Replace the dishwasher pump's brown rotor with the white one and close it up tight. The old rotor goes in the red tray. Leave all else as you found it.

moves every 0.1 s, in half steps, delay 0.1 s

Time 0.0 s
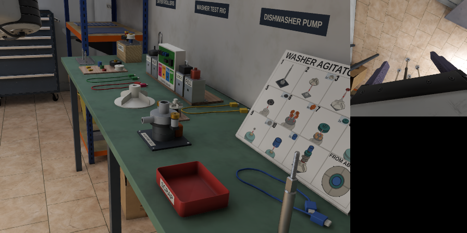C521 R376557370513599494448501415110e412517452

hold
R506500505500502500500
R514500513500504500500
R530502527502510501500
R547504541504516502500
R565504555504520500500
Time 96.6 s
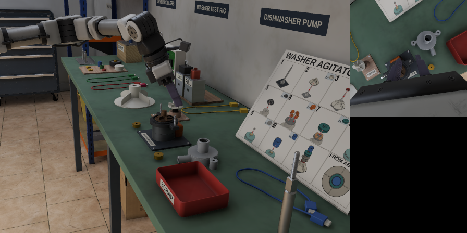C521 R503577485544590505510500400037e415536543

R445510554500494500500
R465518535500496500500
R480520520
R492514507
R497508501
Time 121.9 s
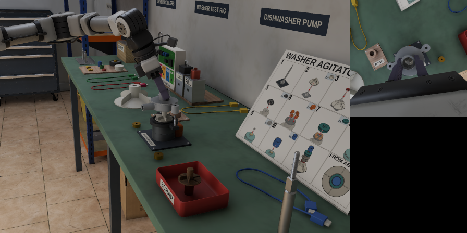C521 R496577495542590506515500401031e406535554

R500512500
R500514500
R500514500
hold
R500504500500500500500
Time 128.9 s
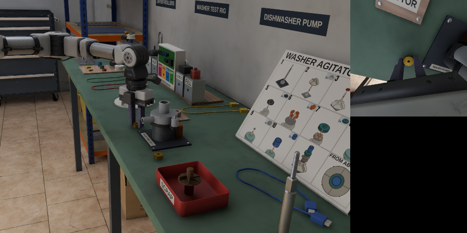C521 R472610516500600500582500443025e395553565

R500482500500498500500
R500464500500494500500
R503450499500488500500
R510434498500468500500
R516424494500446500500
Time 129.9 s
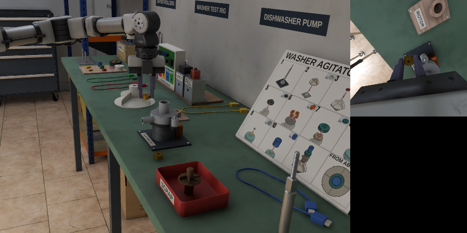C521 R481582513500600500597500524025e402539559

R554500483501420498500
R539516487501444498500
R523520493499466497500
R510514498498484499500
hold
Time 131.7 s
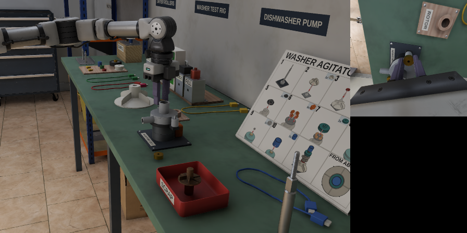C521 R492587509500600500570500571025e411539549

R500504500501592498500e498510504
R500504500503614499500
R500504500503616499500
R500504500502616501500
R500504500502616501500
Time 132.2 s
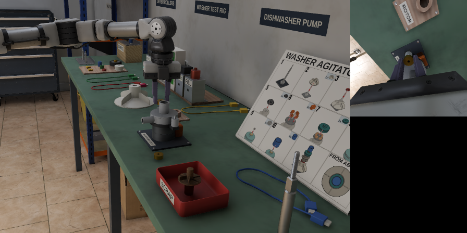C521 R492587509500600500600500508025e411540549

R500504500500616500500
R500504500502616501500
R500504500503616499500
R500504500502618501500e500510500
R500504500502618501500
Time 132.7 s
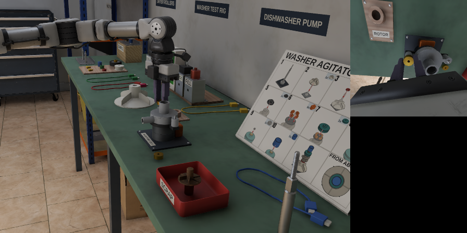C521 R492587509500600500558500419025e411539549

R500504500502616501500
R500504500502616501500
R499504502502616501500
R499504502503618499500
R499504502503618499500
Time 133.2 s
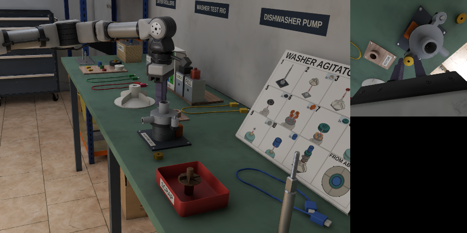C521 R492587509500600499460499408025e411540549

R500504500503616499500
R500502500503616499500
R500502500503616499500
R499502502503616499500e499506502
R499502502503616499500
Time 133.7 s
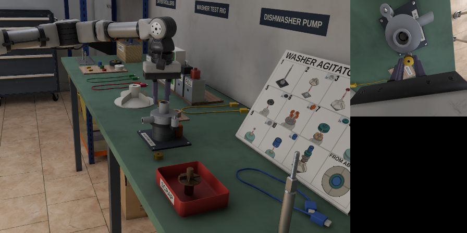C521 R492587509500600499401500487025e411540549

R499502502503616499500
R500502500503616499500
R502502501503614499500
R502502501503614499500
R502502501503616499500
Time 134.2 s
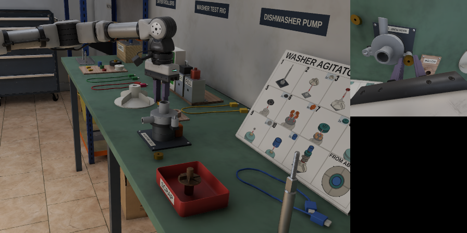C521 R492587509500600500438500579025e411541549

R502502501503616499500
R502502501501608498512e499506502
R502502501501576498500
R502502501503540499500
R500502500501514498500
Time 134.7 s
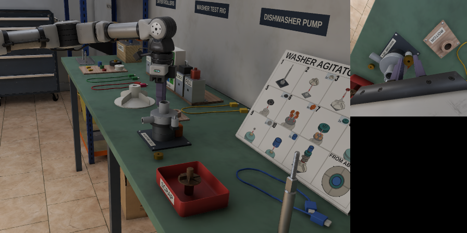C521 R492587509500600500526501597025e411541549

R500502500
hold
hold
hold
hold
R500500500500456500500
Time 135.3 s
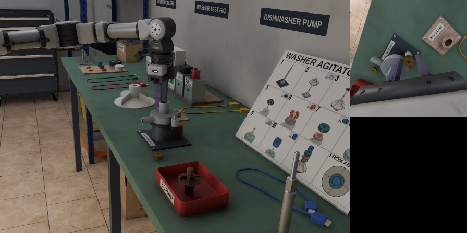C521 R492587509500600500532500595037e411541549

R500500500500410500500
R500500500500388500500
R500500500500386500500
R500500500498386499500
R500500500498386499500
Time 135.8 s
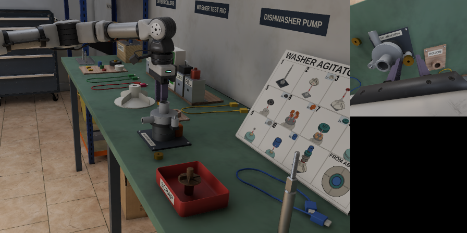C521 R492587509500600500453500588037e411541549

R500500500500386500500e497506501
R500500500500386500500
R500500500498386499500
R500500500499386497500
R500500500500386500500
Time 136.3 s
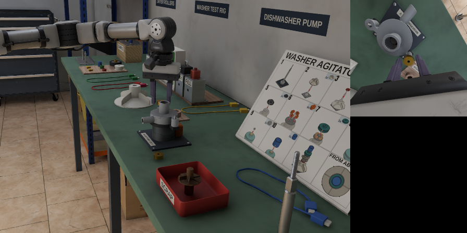C521 R492587509500600500400500506037e411541549

R500500500500388500500
R500500500498388499500
R500500500498386499500
R500500500500386500500
R500500500500386500500
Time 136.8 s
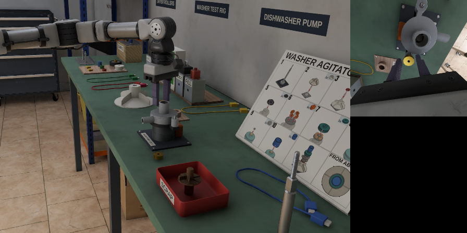C521 R492587509500600500442500418037e411540549

R500500500501386498500e497504503
R500500500499386497500
R500500500498386499500
R500500500498386499500
R500500500500386500500
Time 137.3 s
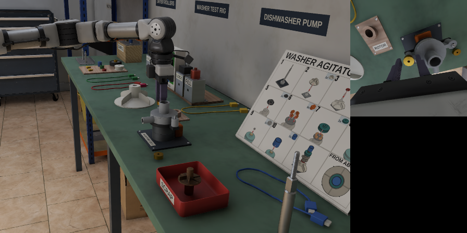C521 R492587509500600500539500408037e411540549

R500500500500386500500
R500500500500386500500
R500498500498388499500
R500498500498388499500
R500500500500386500500e497502501
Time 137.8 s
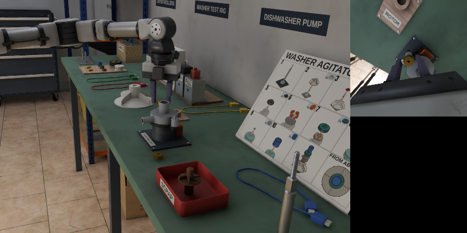C521 R492587509500600500599500485037e411539549

R500500500500386500500
R500500500500392500463
R500500500500424500500
R500500500500462500500
R500500500500486500500
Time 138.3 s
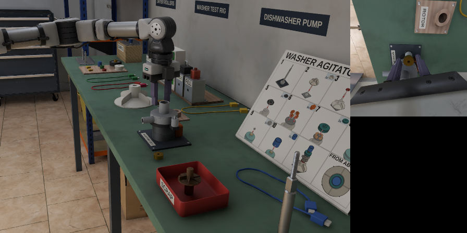C521 R492587509500600500577500564037e411539549

hold
hold
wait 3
R500500500500546500500
R500500500500592500500
R500500500500612500500
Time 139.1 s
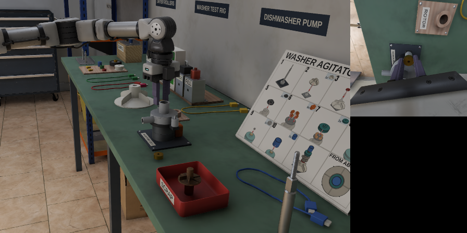C521 R492587509500600500581500558025e411539549

R500500500500612500500
R500500500502614501500
R500500500502614501500e503506497
R500500500502614501500
R500500500502614501500
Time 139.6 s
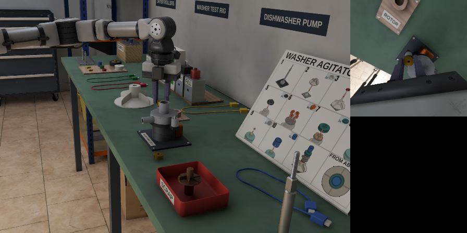C521 R492587509500600500592500462025e411540549

R500500500502614501500
R500500500502614501500
R500500500502614501500
R500500500502614501500
R500500500503614499500
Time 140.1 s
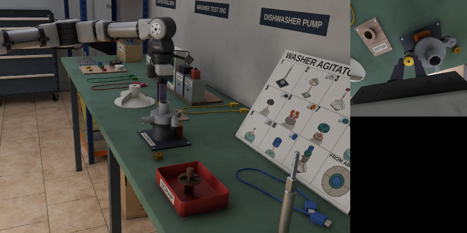C521 R492587509500600499516499401025e411540549

R499500502503614499500e503504499
R499500502504614500500
R499500502503614499500
R499500502503614499500
R499500502503614499500
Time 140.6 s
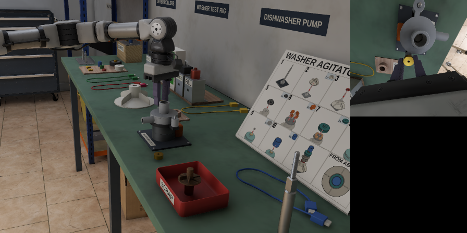C521 R492587509500600499424499435025e411541549

R499500502503614499500
R499500502503614499500
R499500502503614499500
R501500503501614498500
R501500503501614498500e502508501
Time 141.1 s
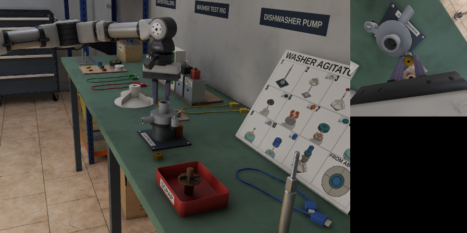C521 R492587509499600500405499530025e411540548

R502500501501612498500
R502500501501612498500
R502500501501614498500
R502500501501614498500
R502500501501608498512
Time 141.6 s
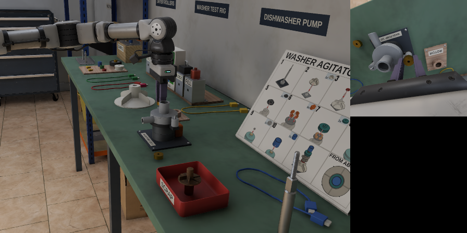C521 R492587509499600500475500597025e411541549

R502500501501576498500
R502500501501540498500
hold
hold
R498500499500500500500
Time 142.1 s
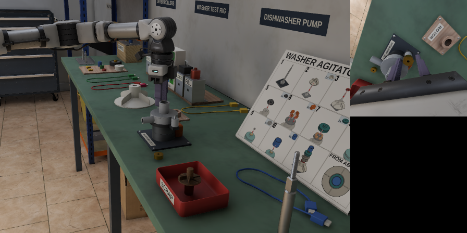C521 R492587509500600500532500595037e411541549

hold
R500500500
hold
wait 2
R500500500500454500500
R500500500500410500500
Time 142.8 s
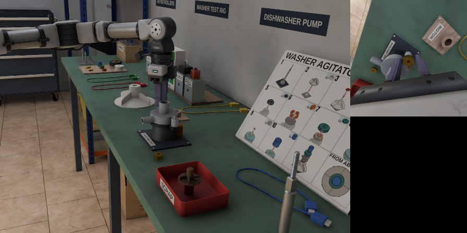C521 R492587509500600500529500596037e411541549

R500500500498388499500
R500500500498388499500e503506499
R500500500500386500500
R500502500500386500500
R500500500499386497500
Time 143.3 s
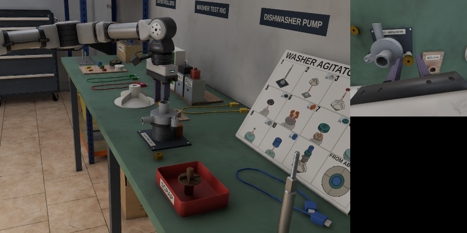C521 R492587509500600500436500577037e411541549

R500500500499386497500
R500500500500386500500
R500500500500386500500
R500500500498386499500
R500500500498386499500
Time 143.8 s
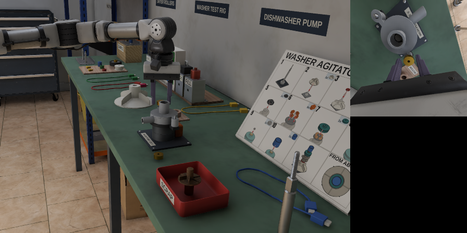C521 R492587509500600501401500486037e411540549

R500500500498386499500
R500500500500388500500e497506501
R500500500500388500500
R500500500500386500500
R500500500499386497500
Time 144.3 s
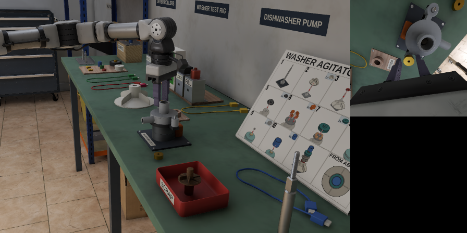C521 R492587509500600500460500408037e411541549

R500500500499386497500
R500500500500386500500
R500500500500386500500
R500500500498386499500
R500500500498386499500
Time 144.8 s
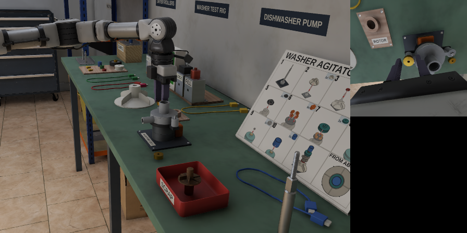C521 R492587509500600500557500418037e411540549

R500500500500386500500
R500500500500386500500e500504500
R500498500500386500500
R500500500500386500500
R500500500500388500500
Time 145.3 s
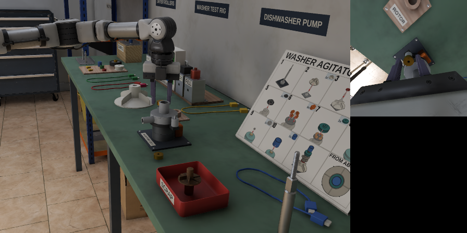C521 R492587509500600500600500506037e411540549

R500500500499394497463
R500500500501424498500
R500500500500460500500
hold
hold
